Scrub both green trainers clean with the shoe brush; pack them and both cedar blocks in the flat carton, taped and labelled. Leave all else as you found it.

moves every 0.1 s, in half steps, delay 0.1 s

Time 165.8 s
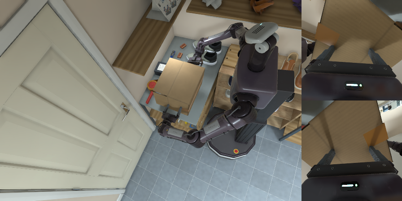C561 R510833472456504410585469457110e601778511 L472833398546505588415531543110e505773316

R496506488528498526500 L510506510506504537500
R496508488526500527500 L510508510506502537500
R495510487526500527500 L509510509506502537500
R495514487526502527500 L509512509508502536500
R498516488526502527500 L510514510508500536500
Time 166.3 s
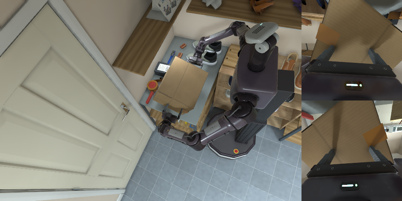C561 R510836472455516412589503455110e603774512 L472836398544516588411497545110e505769312

R498516488526502527500 L510518510508500536500
R497518486523502526500 L509520509507500535500
R497520486521502527500 L510522510509498534500
R498522488521504527500 L510522510509498534500
R497522486520504525500 L510522510510498531500
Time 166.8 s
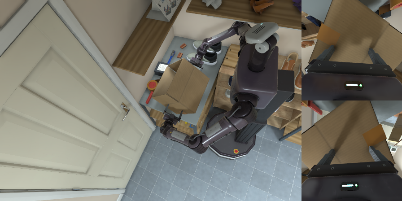C561 R510842473448524418583535458110e607773513 L472842398536523590417465542110e507770308

R497522486519504526500 L510522510510498531500
R497522486519502526500 L510524510512498530500
R497522486516502525500 L510524510511498528500
R497524486516502525500 L510524510511498528500
R497524486515502524500 L511524512512500526500
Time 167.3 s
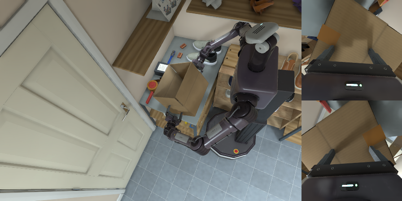C561 R510850473440525424571561464110e610775511 L471850398526525593429439536110e510773306

R500524487513502525500 L513524511512500526500
R497522486513502525500 L511522512512500526500
R497520486512502523500 L510522510511500524500
R497518486511500521500 L510520510511500521500
R497518486510500522500 L511520512511502521500
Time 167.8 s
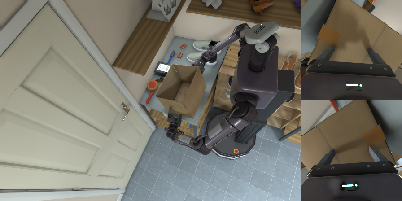C561 R510857473433521429554579473110e611780508 L472857398518521596446421528110e513779308

R497516486510500522500 L511516512511502521500
R497514486509500520500 L511516512510502519500
R497512486507498517500 L511514512509502516500
R497508486505498513500 L510510510507502512500
R495504487 L510506510504502507500
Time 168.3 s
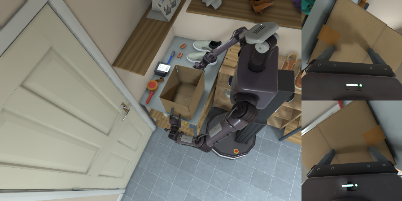C561 R511862473430516431540590480110e609785505 L472862398515515598460410520110e516786312

R495502487 L508504511
R495500487 L508502511
hold
R497498486
hold
R497498486500500500500
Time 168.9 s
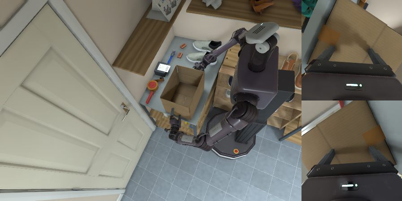C561 R510863473429515431538591481110e608786504 L472863398514515598462409519110e516787314

hold
L511498512
hold
R496496488
R500496496 L509498509
R506494506 L507496505
R514488526498500501500 L504496500500502500500
